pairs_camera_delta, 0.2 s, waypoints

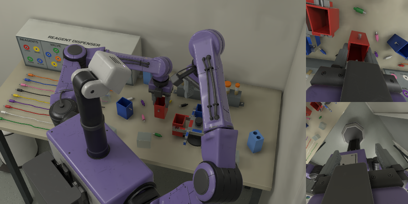R 139 3 1172, 2 69 72, 63 56 -55, 94. L 35 3 1773, 2 69 73, -95 -20 22, 45. Base. Camera 1414, -2 -69 -72

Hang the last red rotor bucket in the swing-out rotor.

R: position x=+0 y=+0 z=+0 | L: position x=+8 y=-41 z=-51 rotation rx=+0.0 ry=+0.0 rz=+0.1 grip=-10 | base forward=+0 left=+0 turn_left=+0.0
